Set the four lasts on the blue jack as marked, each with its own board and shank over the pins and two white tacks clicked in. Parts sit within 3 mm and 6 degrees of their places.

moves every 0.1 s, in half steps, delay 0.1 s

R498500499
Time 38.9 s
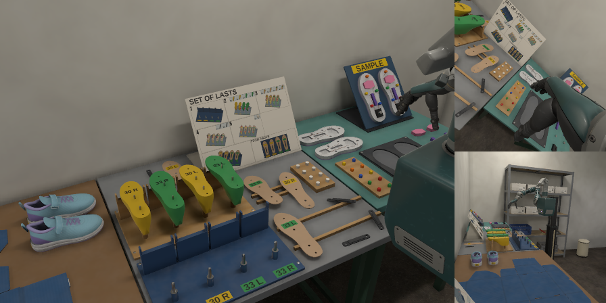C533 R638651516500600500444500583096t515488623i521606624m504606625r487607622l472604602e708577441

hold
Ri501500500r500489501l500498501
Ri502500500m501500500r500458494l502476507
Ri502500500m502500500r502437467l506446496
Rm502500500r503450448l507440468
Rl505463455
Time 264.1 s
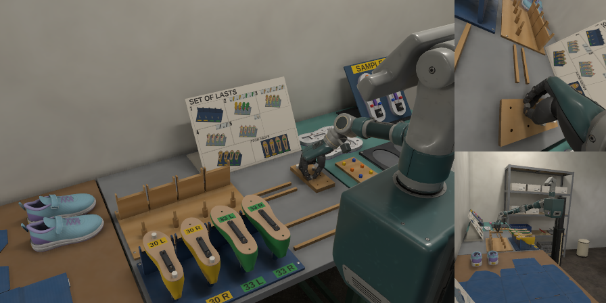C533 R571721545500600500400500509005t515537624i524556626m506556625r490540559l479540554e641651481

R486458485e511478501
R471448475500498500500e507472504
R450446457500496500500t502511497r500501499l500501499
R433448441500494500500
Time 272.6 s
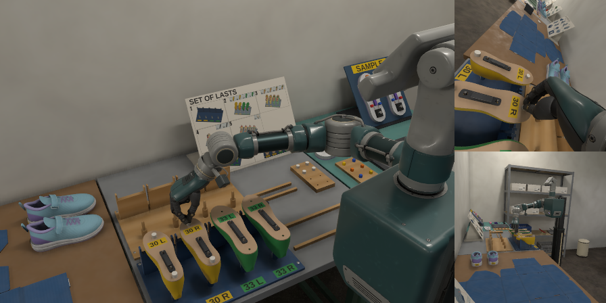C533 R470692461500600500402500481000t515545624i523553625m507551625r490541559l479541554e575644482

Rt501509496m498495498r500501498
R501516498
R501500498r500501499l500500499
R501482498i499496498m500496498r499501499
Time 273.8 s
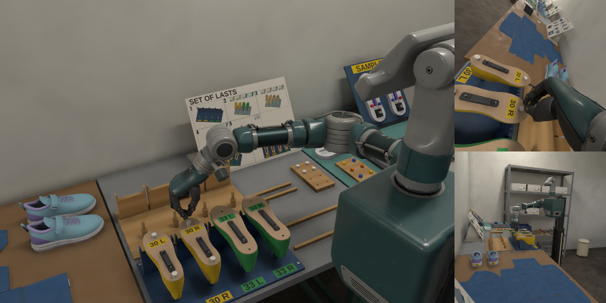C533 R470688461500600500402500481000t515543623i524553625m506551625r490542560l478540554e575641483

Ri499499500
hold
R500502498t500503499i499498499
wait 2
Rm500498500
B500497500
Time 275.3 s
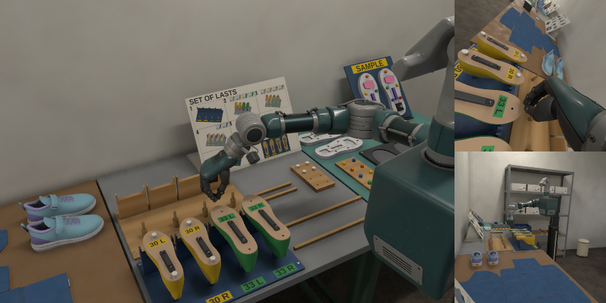C533 R492688480500600500402500481000t515543623i523553625m506551625r490542560l478540554e594641500

B504470500
B502482500
hold
Rt500504500
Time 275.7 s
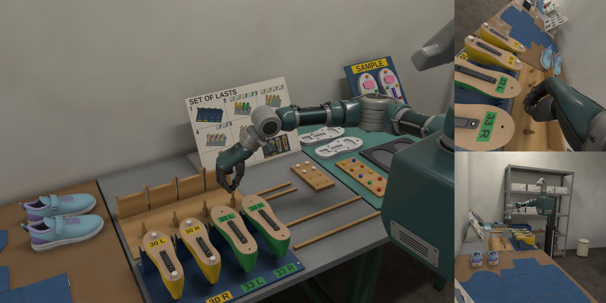C533 R501688487500600500402500481000t515543623i523553625m506551625r490542560l478540554e604641508

hold
Rm500498499
hold
hold
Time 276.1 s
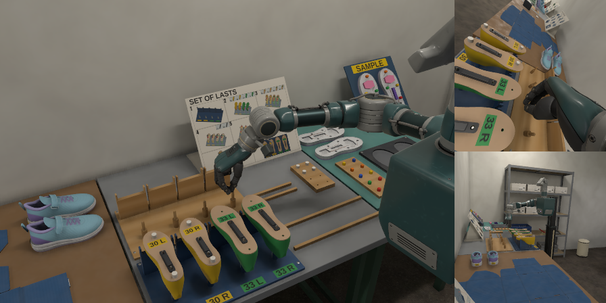C533 R500688486500600500402500481000t515544624i524553625m506551626r490542560l478540554e604641508

hold
hold
R513504509500502500500
R529508525500504500500t500501499i499500500m500501499r500499501l501500501
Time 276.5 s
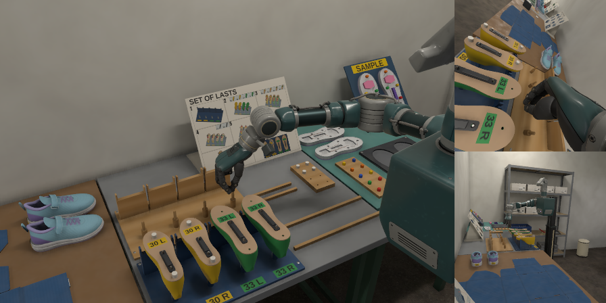C533 R500688487500600500402500481000t516544624i524553625m506551626r490542560l478540554e605641508

R551512545500506500500t499493500i500505501m500507500r500500502l500500502
R564516556500506500500t499487500i501509500m500512500r500500502l500500503
R572520562500506500500t499486500i500509500m500511500r500500502l500500502
R572520564500508500500t500492500i500506500r500500502l500500502e574506516
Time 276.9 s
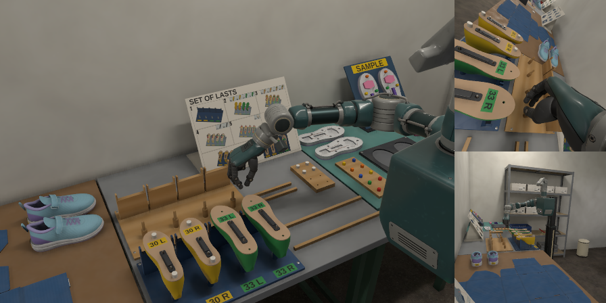C533 R512691498500600500401500485009t515535624i524559625m506560625r490541562l478540557e616643512

R573520566500508500500r500500502e571502513
R572520564500508500500r500500502e572504508
R572522564500508498500l501499501
R573520566500508498500r500499501
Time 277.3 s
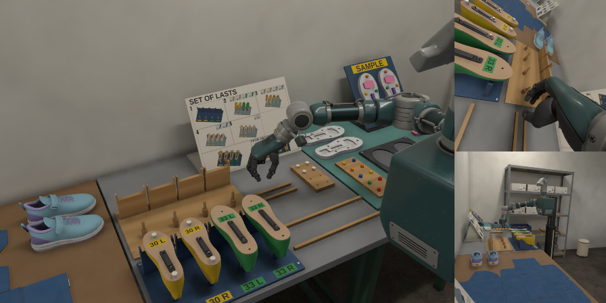C533 R528696513500600500400500492019t515530624i524563626m506564625r490541565l478540558e633645515

R573522566502508500500r500499501
R573522566502508500500
R572522564500508500500l500500501
R571520566500508500500e552498493
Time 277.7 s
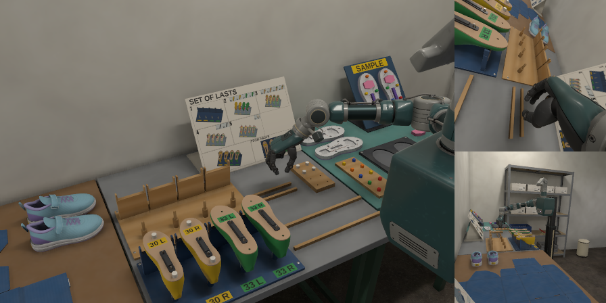C533 R544701528500600500400500498019t515530624i524563626m506564625r490540566l479539559e647646514

R573524566500508500500e547498492
R573522566500508500500e543502491
R572524564500508500500e537506491
R570524563502508500500
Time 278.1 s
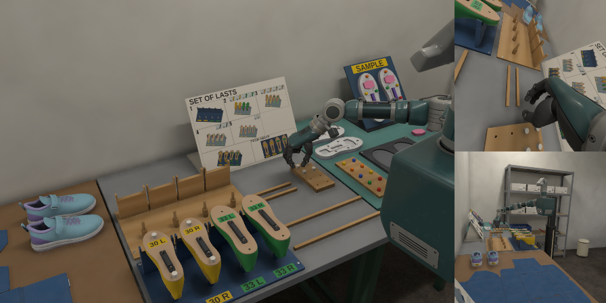C533 R560706543500600500400500504019t515530624i524563626m506564625r490540566l479539560e658646512

R567526559502506500500
R562526554500506498500
R545522540500506498500
R526518522
